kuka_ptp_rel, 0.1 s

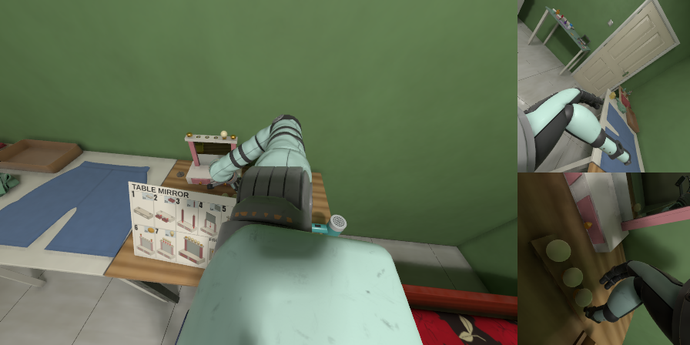R joints -11 82 -28 100 81 -95 123, 165 -575 84, -49 19 -85, 8 -96 -26, 45, tips 12 11 105, 18 68 105, 3 68 105. L joints -1 23 -17 141 27 -56 131, 407 108 363, 48 -88 1, -84 -46 29, 81, tips 13 10 103, 18 -89 104, 3 -89 105. Torso joints 329. Base. Head -80 45. Camera 29 -83 722, 9 -70 -71, -98 -17 5

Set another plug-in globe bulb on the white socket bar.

R: PTP_REL {A1 0.13, A2 -1.21, A3 -0.57, A4 -0.92, A5 -1.30, A6 0.54, A7 -0.25}
